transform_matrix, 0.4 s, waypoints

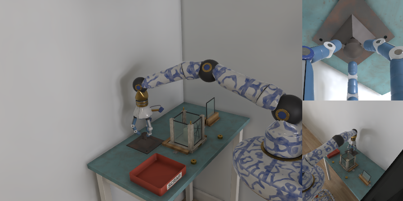R 677 114 69, 0 1 -100, -22 98 1, 43, tips 0 -29 146, 25 15 146, -25 15 146. Base. Camera -167 1001 773, 61 -69 -40, -77 -64 -7
matrix: -0.975 -0.221 -0.001 0.677 -0.221 0.975 0.006 0.114 0.000 0.006 -1.000 0.069; gripper: 0.043; thumb: 0.000 -0.029 0.146; index: 0.025 0.015 0.146; middle: -0.025 0.015 0.146
base: 0.000 0.000 0.000

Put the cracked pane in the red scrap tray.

matrix: -0.999 -0.033 -0.005 0.670 -0.033 0.999 0.007 0.109 0.005 0.007 -1.000 0.164; gripper: 0.031; thumb: 0.000 -0.021 0.146; index: 0.017 0.011 0.146; middle: -0.019 0.011 0.146
